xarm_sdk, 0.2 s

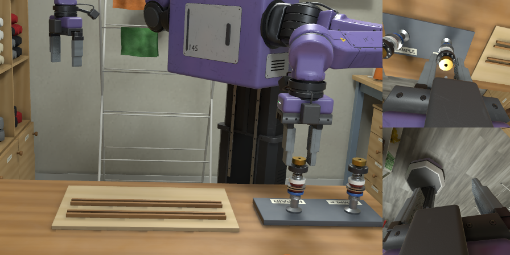R 362 -340 219, 0 0 -100, 0 -100 0, 94. L 365 442 124, 0 0 -100, 73 -68 0, 36. Base. Camera 1221 926 420, -72 -65 -25, -68 73 5
right.set_servo_cartesian([361.9, -340.1, 218.7, 180.0, 0.0, 0.0])
right.set_gripper_position(850)
left.set_servo_cartesian([364.6, 442.2, 123.7, -179.9, -0.1, 47.3])
left.set_gripper_position(327)
base.move(0.0, 0.0, 0.0)

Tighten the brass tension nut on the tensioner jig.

right.set_servo_cartesian([361.9, -340.3, 218.6, 180.0, -0.1, 0.0])
left.set_servo_cartesian([364.4, 442.1, 123.4, -179.9, -0.1, 57.6])
